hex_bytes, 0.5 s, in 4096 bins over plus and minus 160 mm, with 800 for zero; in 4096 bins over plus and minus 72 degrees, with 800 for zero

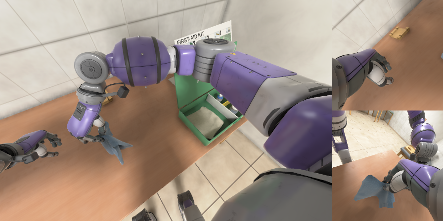R -214 373 157, 0 100 0, -56 0 -83, 0, tips 15 38 125, 25 49 125, 6 50 126, -10 43 56. L -419 461 146, 0 100 0, 36 0 -93, 22, tips 15 -28 124, 24 -65 125, 6 -65 126, -10 -40 66. Base. Head -25 55. Camera 544, 0 82 57, 100 0 0

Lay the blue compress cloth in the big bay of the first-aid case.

800800800800800800FFF800800800800800800800800800800800800800800800800800800C468008008008008008008008008008008008006A941E6D7800800
